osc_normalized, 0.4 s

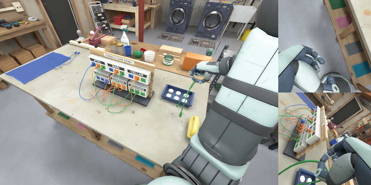R 279 -472 358, 23 2 -97, 97 6 23, 0, tips 15 31 91, 16 42 92, 5 38 52, -8 36 47. L 459 327 345, -20 -79 -57, -58 -37 72, 20, tips 14 -17 90, 14 -62 91, 5 -37 62, -8 -34 55. Base. Head -37 46. Camera 117 -50 681, 55 -42 -72, -61 -79 0

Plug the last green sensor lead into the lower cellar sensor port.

[0.001, 0.009, -0.011, -0.007, 0.001, 0.025, 1.00, 0.000, 0.000, 0.000, 0.000, 0.000, 0.000, 0.000, 0.000, 0.000, 0.000, 0.000, 0.000, 0.002, 0.002, -0.001, 0.000, 0.000, 0.000, 0.51, 0.000, 0.000, 0.000, 0.000, 0.000, 0.000, 0.000, 0.000, 0.000, 0.000, 0.000, 0.000, 0.000, 0.000, 0.000, 0.000, 0.000]
